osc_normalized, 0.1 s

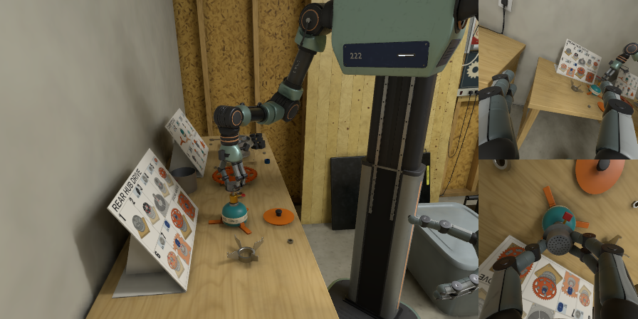R 408 -346 151, 1 0 -100, 4 100 0, 32, tips 0 -25 145, 12 25 147, -12 23 146. L 473 255 212, 58 -81 -7, -74 -56 38, 126, tips 0 75 145, 12 -74 147, -12 -74 147. Base. Camera 1047 333 598, -66 -66 -36, -69 72 -5

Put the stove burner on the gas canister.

[-0.002, -0.002, 0.000, -0.001, 0.001, -0.327, 0.73, 0.000, 0.000, 0.000, 0.000, 0.007, 0.001, 0.000, 0.000, 0.000, 0.000, 0.000, 0.000, 0.000, 0.000, 0.000, -1.00, 0.000, 0.000, 0.000, 0.000, 0.000, 0.000, 0.000, 0.000, 0.000, 0.000, 0.000, 0.000]
